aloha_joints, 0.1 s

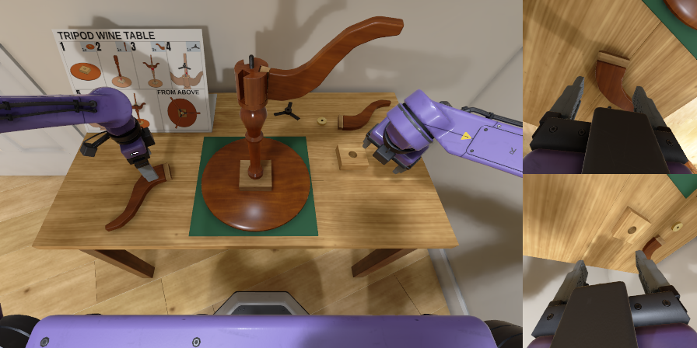R joints 108 70 71 128 38 101 77, 471 -289 163, 35 -21 -91, 73 67 13, 80. L joints 126 45 28 99 -49 -65 -14, 510 314 67, 0 0 -100, -90 -43 0, 80. Torso joints 580. Base. Head 0 58. Camera 119 0 639, 53 0 -85, 0 -100 0
[2.199, 0.794, 0.496, 1.729, -0.854, -1.128, -0.251, 0.85, 1.884, 1.223, 1.239, 2.239, 0.659, 1.770, 1.341, 0.85, 0.580, 0.000, 0.000, 0.000, 0.001, 1.011]

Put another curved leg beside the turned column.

[2.151, 0.772, 0.500, 1.708, -0.873, -1.086, -0.258, 0.85, 1.790, 1.296, 1.268, 1.976, 0.918, 1.691, 1.447, 0.85, 0.580, 0.000, 0.000, 0.000, 0.000, 1.011]
